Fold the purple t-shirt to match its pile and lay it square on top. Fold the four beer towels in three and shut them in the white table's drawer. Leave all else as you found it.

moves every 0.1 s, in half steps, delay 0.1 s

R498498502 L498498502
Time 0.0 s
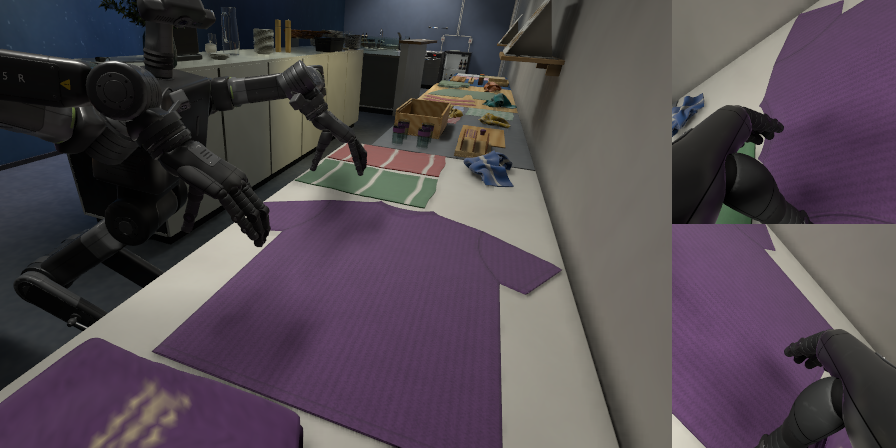C527 R462565378500600500600500492096t515488623i521606624m504606625r487607622l472604602e360510371 L505572474500600500400500508096t515512623i521394624m504394625r487393622l472396602e482533555

B497498497
B487493490
B475486480
B464480470
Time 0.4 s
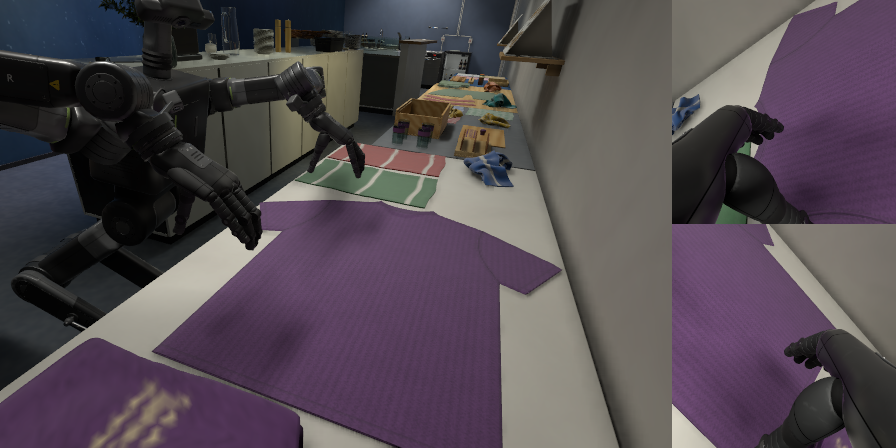C527 R457565375499600500599501490096t515488623i521606624m504606625r487607622l472604602e356510371 L502573470499600500400499510096t515512623i521394624m504394625r487393622l472396602e480533553

B455476463
B450474459
B448473457
B449473458
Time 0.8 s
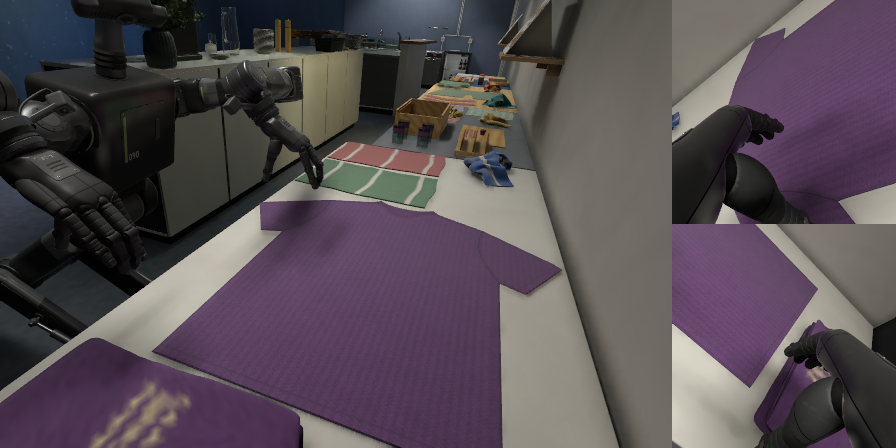C527 R420565358500600501598500478096t515488623i521606624m504606625r487607622l472604602e322510366 L475572447500600500402500522096t515512623i521394624m504394625r487393622l472396602e466533533

B452475461
B459479467
R502496504 B469484475
B482489485
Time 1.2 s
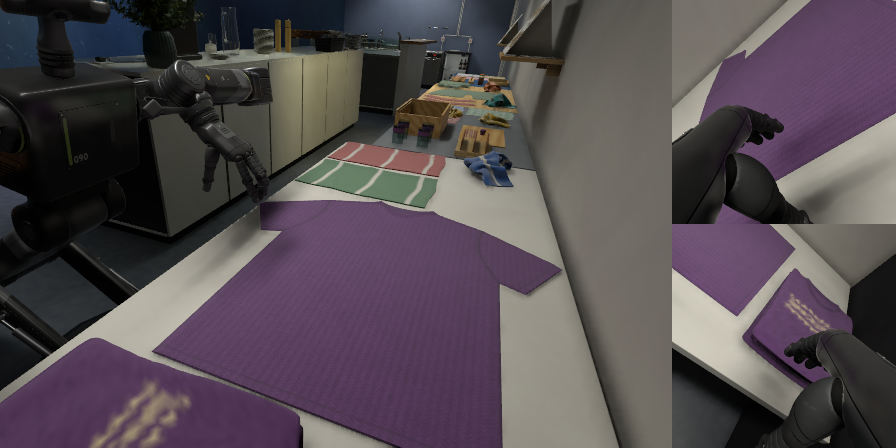C527 R383565346501600501595500468096t515488623i521606624m504606625r487607622l472604602e287510365 L449572428500600500405500532096t515512623i521394624m504394625r487393622l472396602e448533515

B493496494
hold
hold
hold
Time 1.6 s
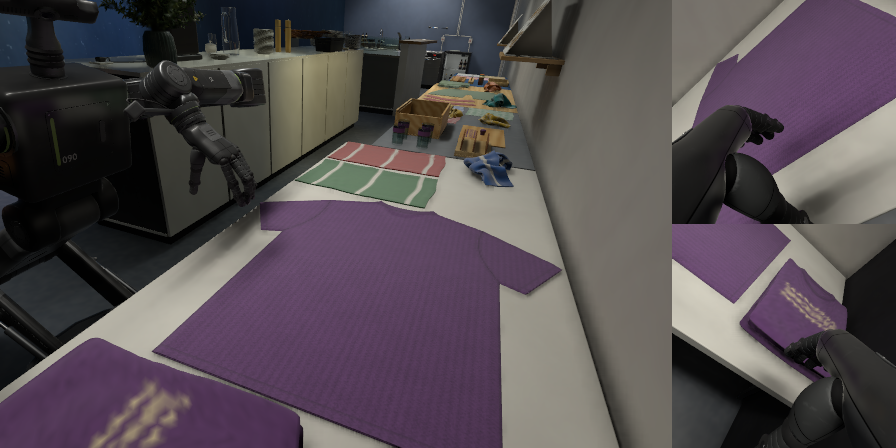C527 R379565345500600500594500466096t515488623i521606624m504606625r487607622l472604602e278510365 L446573426500600500406500534096t515512623i521394624m504394625r487393622l472396602e444533511

hold
hold
hold
hold
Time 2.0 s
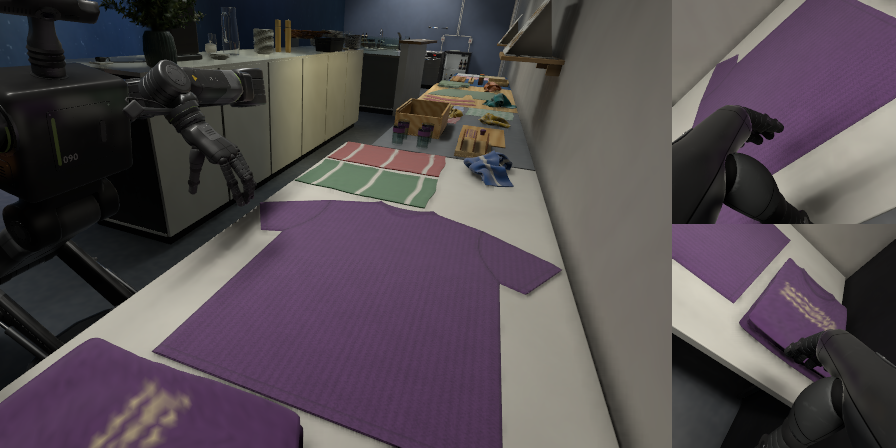C527 R378565345500600501594500466096t515488623i521606624m504606625r487607622l472604602e278510366 L445572426500600500406500534096t515512623i521394624m504394625r487393622l472396602e444533511

hold
hold
R500498504 Lm500501500r500501500
R508498508t500506501i500494501m500494500r500494500l500496502 L502498510t500494501i500506501m500506500r500506500l500504502
R520498514t500511501i500489501m500488500r500488500l500491504 L506498520t500489501i500511501m500512500r500512500l500509504
